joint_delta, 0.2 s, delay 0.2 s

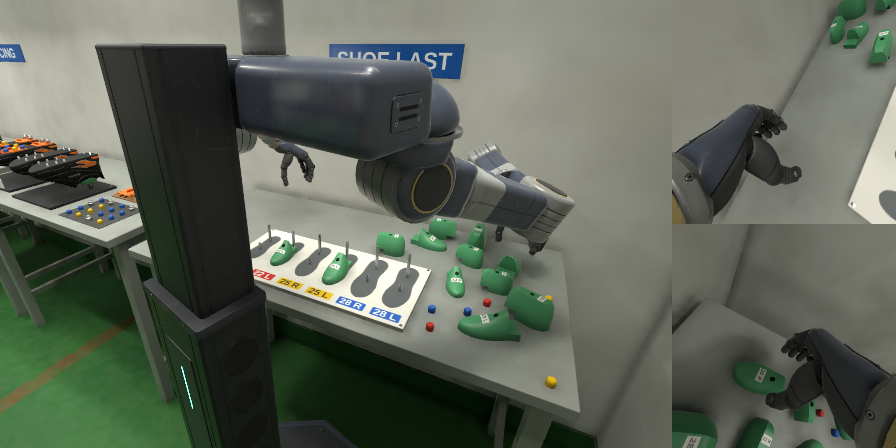R joints 19 71 -77 55 34 -107 114, 605 -254 88, 0 -1 -100, 7 -100 0, 71, tips 15 4 125, 21 89 126, 4 90 125, -13 90 121, -28 92 108. L joints 96 73 -84 107 83 -64 -12, 423 378 157, 0 0 -100, -94 34 0, 64, tips 15 -8 124, 21 -87 126, 4 -86 125, -12 -87 122, -28 -89 109. Torso joints 592. Base. Camera -311 -438 545, 67 59 -45, 66 -75 0

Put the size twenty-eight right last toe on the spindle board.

R493461494473478542515484t501508500i500495500m500497500r500499500l500499501 L500500500500500500500501t500500500i500500500m500500500r500500500l500499500 B500500500
